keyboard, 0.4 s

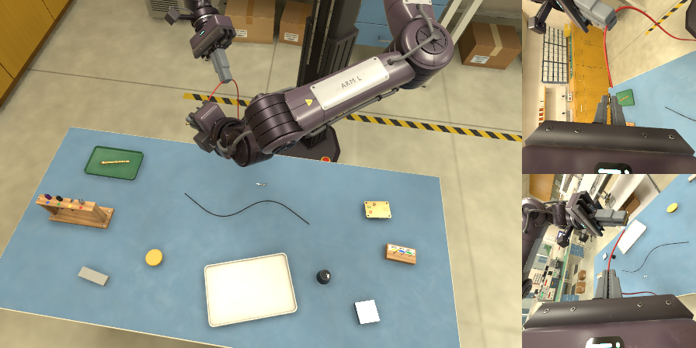R -73 568 568, 33 43 -84, -65 75 12, 1. L -137 582 450, -62 49 62, 43 86 -26, 6. Camera 895, 1 88 48, 100 -2 0

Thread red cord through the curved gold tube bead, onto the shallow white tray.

R> x1 L> r1 w1 x1
